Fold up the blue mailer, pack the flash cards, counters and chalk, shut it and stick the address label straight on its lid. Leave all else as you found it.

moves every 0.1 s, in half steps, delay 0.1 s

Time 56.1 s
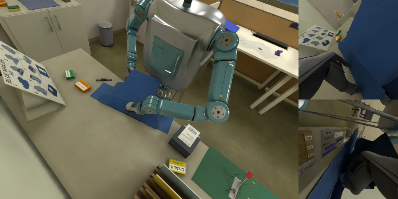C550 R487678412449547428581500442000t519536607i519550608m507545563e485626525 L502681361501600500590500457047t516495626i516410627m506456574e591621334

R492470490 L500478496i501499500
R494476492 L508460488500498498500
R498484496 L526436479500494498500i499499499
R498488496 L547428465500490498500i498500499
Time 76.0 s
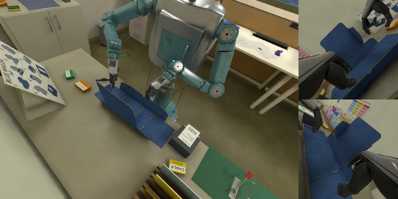C550 R469658400505599484492484401041t516509621i515586623m506543574e448611502 L525660382478595477565532569026t515473624i521432625m504432625e621643396

R472494513492520482500t499498498
R484496506t498500498
Rt498500499
hold
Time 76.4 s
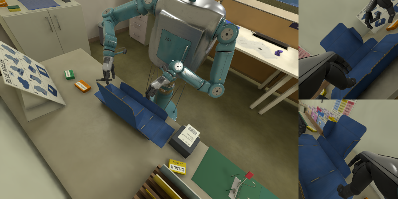C550 R463656402515596477477481405043t514507621i516587621m506544575e448610508 L525660382478595477565532569026t515473624i521432625m504432625e621643396

hold
Ri500501500
R500500500500502500500t500496501i500504502m500500507
Rt502491503i502508504m499510529
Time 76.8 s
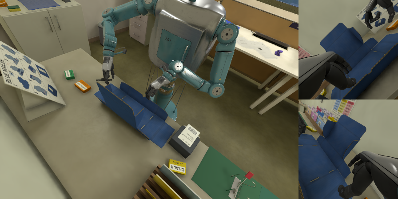C550 R463656402514596477477481405044t513507620i516588621m506544575e448610508 L525660382478595477565532569026t515473624i521432625m504432625e621643396

Rt502485503i505515503m498538547
Rt497486501i505514501m498560541
Rt502491500i502509499m499554522
Rt502495500i502503500m500527505
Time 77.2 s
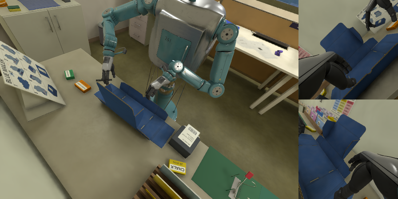C550 R463656402514596477476481405089t513491623i520604624m504586624e448610508 L525660382478595477565532569026t515473624i521432625m504432625e621643396

Rt503497500i501501500m500511500
hold
R500502498t500502501i500493502m500498500 L500504500t500498500i500502500m500502500
R494506492t500508501i500488501m500490499 L500518500t500495499i500504499m500501500
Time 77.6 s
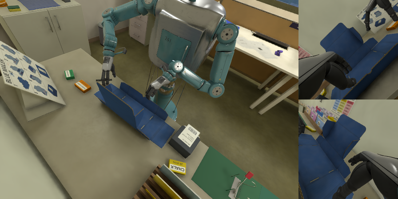C550 R463656402514596477476481405096t515488623i521606624m504605626e448610508 L525660382478595477565532569026t515473624i521432625m504432625e621643396

R486510482500502498500t500511502i500488501m500489500 L500536500t500499500i500502500
R482512478498504496500t500513501m500489500 L502544500t500494499i500505499m500502500
R482512476498506498500t500510500i500493499m500495500 L502544500t501487497i500509498m500504499
R482512478498506498500i500497500m500495500 L500540502t500499500i500501500m500501500e508500504
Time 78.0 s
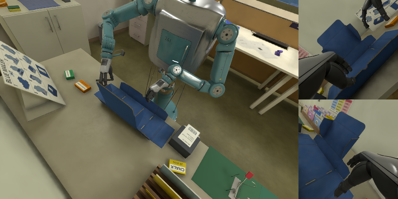C550 R460658399515596476474481405077t515500626i521592626m504593625e448611505 L525667382478595477565532569019t515469623i521437625m504434625e623644397

R482512478498506498500t500504499i500497500m500496500 L500538502t500506501i500499501m500501500e506500504
R482514478498504498500t500501500i500497500m500496500 L502524500i500500501m500503501e504500504
R482512476498504498500t500514500i500488499m500492499 Le502500502
R482512476498504498500t500501500i500501500m500499500 Li500505500m500504500
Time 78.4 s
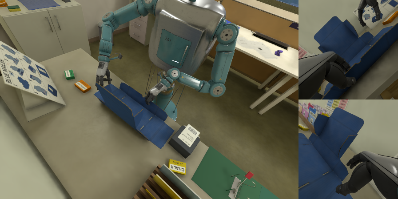C550 R456661394516595475471480407067t516505625i521587626m504588625e449613502 L526674383478595477565532569018t515471624i521439625m504437625e624644398

R482512478498506498500t500513499i500494500m500496500 Li500504500m500505500
R482512478498506498500t500495499i500506500m500503500 L498498498502500498500i500504500m500505500
R482514476498504498500t500496500m500502500 L496498496504500496500i500505500m500505500
R481524474498504498500 L494498492508500492500i500505500m500505500
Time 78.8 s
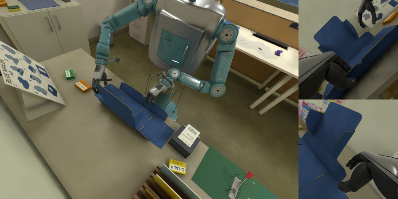C550 R453663389517595473467479408057t515512624i521584626m504585625e450615497 L525673382479595478565530569014t515473624i521444625m504443625e624644398

R485534474496506498500 L492498490512500488500i500505500m500505500
R498556478 L488496486516500486500t500499500i500503500m500503500
R512568490 L488498486518500484500t501489498i499506498m500503499
R528550517 L490502486516500486500t500497500i500501500m500502500
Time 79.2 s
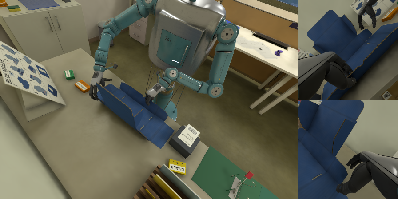C550 R451673384517594471464478409065t515507625i521587625m504587625e453619492 L524673380488598487567518572009t515472624i521449626m504448625e619643395

R543520545 L494504492512500490500t500494499i500504499m500502499
R563496553 L498504496506500494500t502483494i499512495m500506497
R579488540498500500500 L498504498t504468486i498521488m500510494
R582490514490504502500i501498500 Lt505465482i498523486m501511493
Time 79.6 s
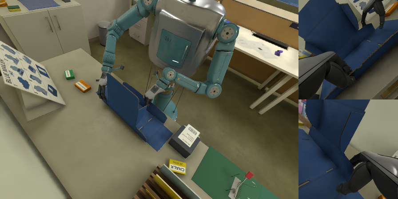C550 R461676392517594470464478409066t515507625i520589625m504587625e457624499 L523674379494600494568508573000t515466623i520453624m504451624e615642393

R578500490480506504500 L500504500t505465482m501511494
R573508465480504504500 Li498523487
R563512447484504504500e563550465
R543514437i501498500e545532447 Lt506466483
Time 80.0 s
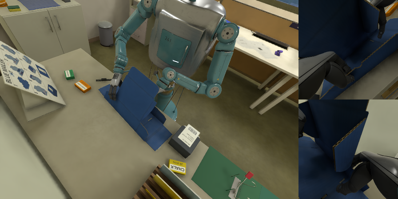C550 R476676388513590459461466414066t515507625i521588625m504587625e469635502 L523674379494600494568509573000t514464622i520453624m505452624e614642393

R525514441498500502500
R513510462
R508504490i500497500
R498494524504498502500t500500499i500497501 Li497525486
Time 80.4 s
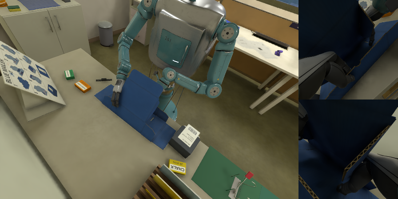C550 R480678379512589456461464416066t515507625i522588625m504587625e475639493 L523674378494600493568509573000t515465623i521453625m505453623e615642393

R487488550508498502500
R471484557518496498500i499497501
R457482549526494493500t500499500
R441478543522494494500
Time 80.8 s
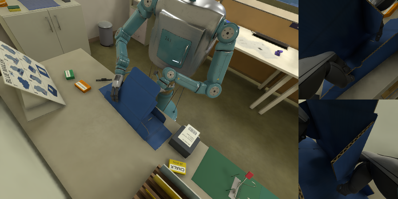C550 R477675389514592464462471412065t515507624i522587626m504587625e469636499 L523673379494600494568509573000t515465623i521454624m506452624e614642393

R433470541516496496500
R439444535518496494500
R455426529520494494500i500500499
R476444516514494496500i500501499
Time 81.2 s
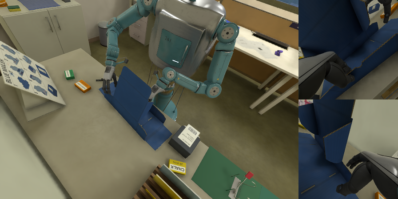C550 R464666398520595477464485408066t515506624i521585626m504587625e456622503 L523673379494600494568509572000t515465623i521454624m506452624e614642393

R492478506506498498500
Ri500502500
hold
R500502498
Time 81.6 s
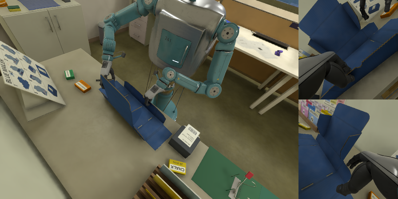C550 R463661399521596481466490407066t515506624i521587625m504587625e451616503 L523673379494600494568509572000t515465623i521454624m506452624e614642393

hold
R500502498
R498502496
hold
Li497523486m500512493
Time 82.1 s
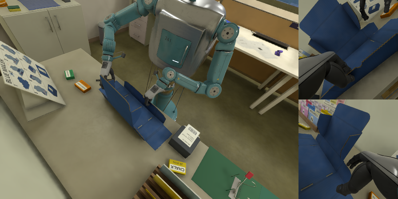C550 R462662399521596481466490407067t515506624i521588625m504587625e451616503 L523673379494600494568509572000t515465623i521454624m506452624e614642393

hold
hold
R519492534504502494500
R539486567508502490500
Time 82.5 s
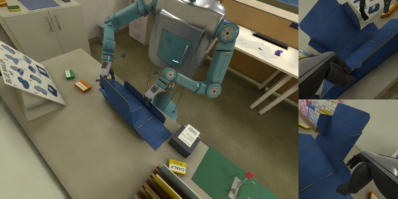C550 R463662399522596482466490407067t515506624i521588625m504587625e451616503 L522673379494600494568509572000t515465623i521454624m504452624e614642393

R554490585508504488500
R562500585506504488500e499470566
R564506585506506488500e501468564
R564512581506504488500
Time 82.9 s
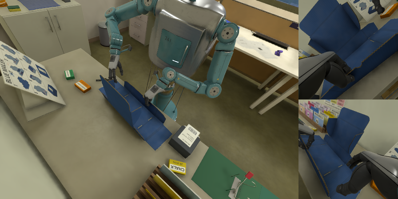C550 R475660417529595485462497407067t515506624i521588625m504587625e451611516 L523673379494600494568509572000t515465623i521454624m503452624e614642393

R553532557504504490500
R541556529504502494500
R518566500
R495562474
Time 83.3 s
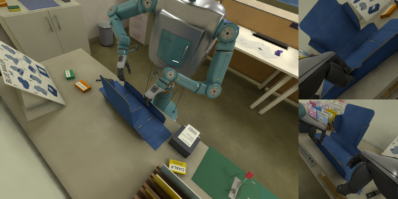C550 R485668427534593487460502408067t515506624i521588625m504587625e454610524 L523673379494600494568509572000t515465623i521454624m503452624e614642393

R473538447
R463514427
R478500414
R508498414
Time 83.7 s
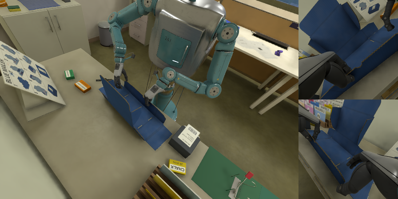C550 R480675416534593487460502408067t515506624i521588625m504587625e456618516 L523673379494600494568509572000t515465623i521454624m503452624e614642393

R542498423
R565498441t500501500
R569498467e529534459
R562498489t500502500
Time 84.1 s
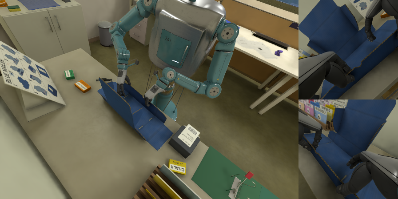C550 R490675401534593488460503408068t515505624i521588625m504587625e460628501 L523673379494600494568509573000t515465623i521453624m503453624e614642393

R538500499
R508502502
R466502503
R434500511
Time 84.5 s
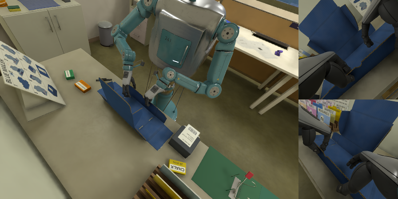C550 R495675401534593487460502408066t515506624i521588625m504587625e464631498 L523673379494600494568509573000t515465623i521453624m503453624e614642393

R421496532
R427492553
R443462563
R461436557498500498500t500504500i500497500m500497500
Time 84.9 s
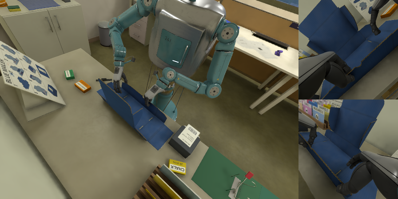C550 R480673409534593487460502408066t515506624i521588625m504587625e457623506 L523673379494600494568509573000t515465623i521453624m503453624e614642393

R467444543492506490500t500506500i500495500m500495500
R463470529484510480500t500506500i500495500m500495500
R458486523479514474500t500505500i500495500m500495500
R456490523477514474500t500504500i500495500m500495500
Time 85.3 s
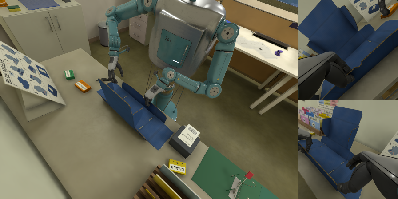C550 R472663417541588478455498410056t515512624i521583625m504583625e452611519 L523673379494600494568509573000t515465623i521453624m503453624e614642393

R455500529479512474500t500509500i500494500m500497500
R457510533481510474500t500501500i500498500e482440518
R467516527486506480500t500508499i500494499m500497499e482450504
R474514517492504488500t500498500i500501500m500499500e490474498
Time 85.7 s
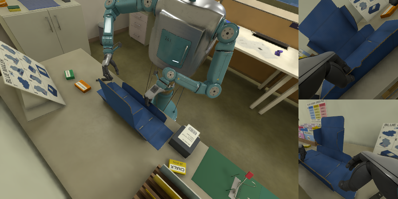C550 R464663422554575462448495415046t515517624i521578625m504579625e450600526 L523673379494600494568509573000t515465623i521453624m503453624e614642393

R482514510496504494500i500501500e500498500
R486516510498502496500e510516510
R486514510496502494500e518528516 Lt505466483m502512492
R488514512496500492500e520530518
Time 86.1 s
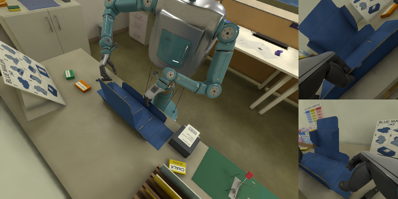C550 R460666425556571458445494416047t515516624i521578625m504578625e449598527 L523673379494600494568509573000t515465623i521453624m504453624e614642393

R488512512496500494500
R486514512496500494500
R486514512496502494500
R480524518494502490500
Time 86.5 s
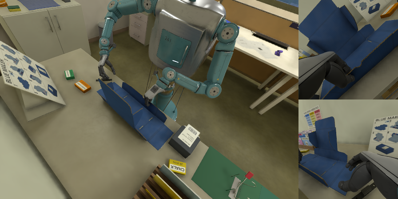C550 R457668427560567456445494417047t515516624i521578625m504578625e453604530 L523673379494600494568509573000t515465623i521453624m504453624e614642393

R467538531490502484500
R469538531492502486500
R484520518
hold
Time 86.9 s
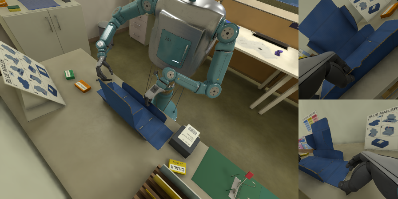C550 R452674433564559451443494418047t515516624i521578625m504578625e461614532 L523673379494600494568509573000t515465623i521453624m504453624e614642393

R500500500500500500500
R500500498
Rt500499500
R500480498t500493500i500506500m500506500 L500508500
R500446496t500490500i500509500m500509500 L498510498
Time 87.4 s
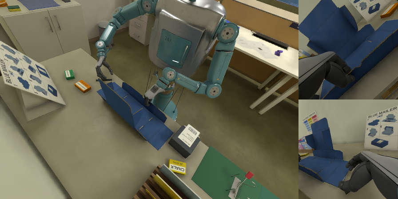C550 R452674433565559451443494418047t515516624i521578625m504578625e461615532 L523673379494600494568509573000t515465623i521453624m504453624e614642393

R500438476504500510500t500492500e474456505 L498512496
R501458446508498524500e461460475 L498514498
R501480432509498528500 L500516498
R497492436507498526500 L502518500
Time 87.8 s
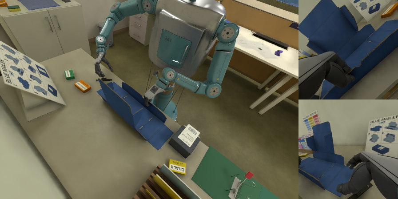C550 R452665428560565454444493417065t515507624i521587625m504587625e456607532 L522674379494600494568509573000t515465623i521454624m504453623e614642393

R499500444506498524500e467480451 L502520502
R501500448506498524500e475490454 L502522502
R501500448506498522500 Lt505465482m501510494
R499502450506500520500 L504524502
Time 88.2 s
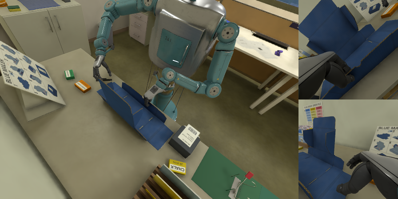C550 R452664416547577458448487416065t515507624i521587625m504587625e449603521 L522674378493600493568509573000t515465623i521454624m504453623e614642393

R495502448506500522500
R497502438509500528500
R496504424511500534500
R500512418511500534500
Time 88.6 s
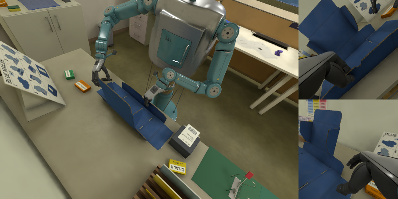C550 R451665405534586463451483415065t515507624i521587625m504587625e450611513 L522674378493600493568509572000t515465623i521454624m505453623e614642393

R504524422509498532500
R511550446506498522500
R517568474
R526554507
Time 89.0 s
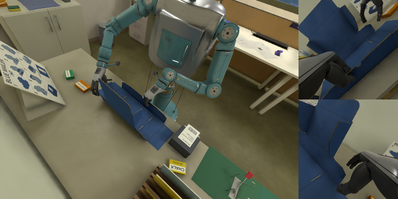C550 R452670390516594469456479413065t515507624i521587625m504587625e455621498 L522674378493600494568509573000t515465623i521454624m505453623e614642393

R533524531
R543502539
R547494535
R532494519500500500500
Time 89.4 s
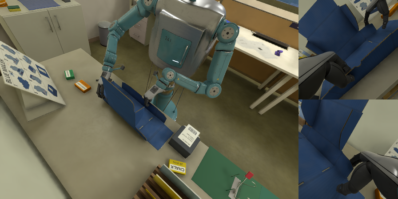C550 R459677394515594469456478413066t515507624i521588625m504587625e459626502 L522674378493600493568509573000t515465623i521454624m505453623e614642393

hold
R502500498
hold
R502500500i501499500
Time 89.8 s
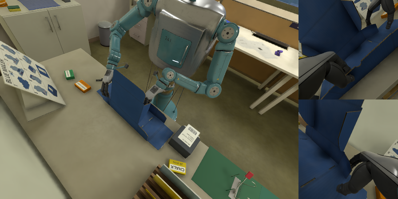C550 R463676397514594469456478413066t515507624i520588625m504587625e460627505 L522674378493600493568509573000t515465623i521454624m505453623e614642393

R518506508500500500500
R536512515
R554512511496502502500i501498500
R560506499490504504500i501497501e544536511
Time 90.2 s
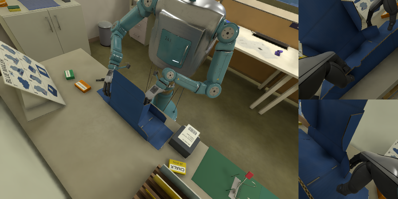C550 R467677399514594469456478413066t515506624i521589625m504587625e462629507 L522674378493600494568509573000t515465623i521454624m505453623e614642393

R560504481482504506500i501496501e556544503
R547502465480506508500i501496501
R535502447486504506500
R527500435
